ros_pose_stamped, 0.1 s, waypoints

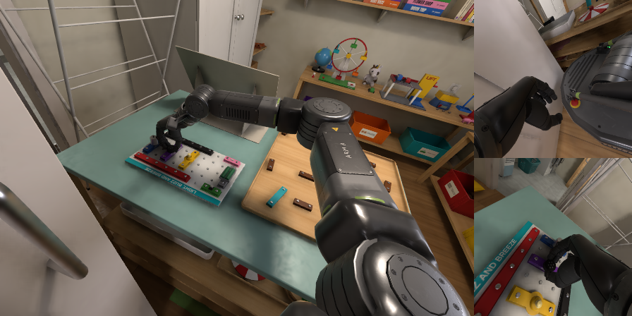R 637 -309 801, 1 2 -100, 93 35 2, 22, tips 15 27 124, 23 63 125, 6 64 125, -10 43 56, -22 42 51. L 23 255 439, 5 -17 -99, -84 53 -13, 31, tips 15 -23 124, 21 -70 126, 4 -70 125, -12 -71 122, -28 -73 109. Base. Head -45 34. Camera 153 -63 1244, 46 -59 -66, -69 -71 14
right_pose: {position: {x: 0.6375, y: -0.3092, z: 0.8008}, orientation: {x: -0.568, y: -0.823, z: -0.010, w: 0.000}}
right_gripper: {position: 0.0215}
right_thumb: {thumb_x: 0.0146, thumb_y: 0.0270, thumb_z: 0.1240}
right_index: {index_x: 0.0233, index_y: 0.0633, index_z: 0.1254}
right_middle: {middle_x: 0.0056, middle_y: 0.0637, middle_z: 0.1250}
right_ring: {ring_x: -0.0100, ring_y: 0.0432, ring_z: 0.0556}
right_little: {little_x: -0.0218, little_y: 0.0417, little_z: 0.0508}
left_pose: {position: {x: 0.0231, y: 0.2551, z: 0.4394}, orientation: {x: 0.478, y: -0.874, z: 0.084, w: 0.019}}
left_gripper: {position: 0.0312}
left_thumb: {thumb_x: 0.0152, thumb_y: -0.0235, thumb_z: 0.1244}
left_index: {index_x: 0.0209, index_y: -0.0696, index_z: 0.1256}
left_middle: {middle_x: 0.0041, middle_y: -0.0697, middle_z: 0.1254}
left_ring: {ring_x: -0.0124, ring_y: -0.0705, ring_z: 0.1216}
left_little: {little_x: -0.0278, little_y: -0.0726, little_z: 0.1092}
base: {forward: 0.0000, left: 0.0000, turn_left: 0.000}
head: {pan: -0.785, tilt: 0.594}

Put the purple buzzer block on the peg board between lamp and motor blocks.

right_pose: {position: {x: 0.6378, y: -0.3094, z: 0.7961}, orientation: {x: -0.568, y: -0.823, z: -0.009, w: 0.001}}
right_gripper: {position: 0.0072}
right_thumb: {thumb_x: 0.0177, thumb_y: 0.0539, thumb_z: 0.1144}
right_index: {index_x: 0.0214, index_y: 0.0479, index_z: 0.1199}
right_middle: {middle_x: 0.0055, middle_y: 0.0517, middle_z: 0.1203}
right_ring: {ring_x: -0.0100, ring_y: 0.0429, ring_z: 0.0556}
right_little: {little_x: -0.0211, little_y: 0.0409, little_z: 0.0515}
left_pose: {position: {x: 0.0237, y: 0.2555, z: 0.4391}, orientation: {x: 0.476, y: -0.875, z: 0.088, w: 0.021}}
left_gripper: {position: 0.0310}
left_thumb: {thumb_x: 0.0153, thumb_y: -0.0232, thumb_z: 0.1245}
left_index: {index_x: 0.0209, index_y: -0.0698, index_z: 0.1256}
left_middle: {middle_x: 0.0041, middle_y: -0.0699, middle_z: 0.1254}
left_little: {little_x: -0.0276, little_y: -0.0731, little_z: 0.1091}
base: {forward: 0.0000, left: 0.0001, turn_left: 0.001}
head: {pan: -0.777, tilt: 0.591}
